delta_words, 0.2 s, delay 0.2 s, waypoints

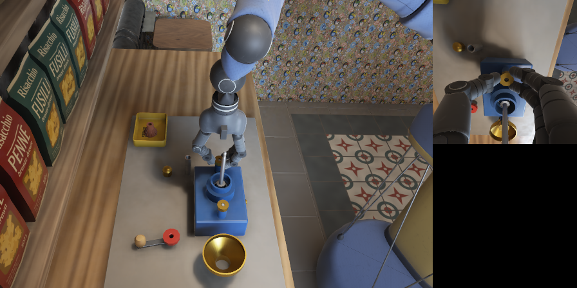R 55 710 630, 0 100 0, 100 0 3, 14, tips 0 -19 175, 15 17 176, -15 18 177. Camera 843, 5 72 69, 100 -7 0

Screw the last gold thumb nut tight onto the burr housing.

R right 2 away 2 cw 46 close 13t500530485i500479491m500477490
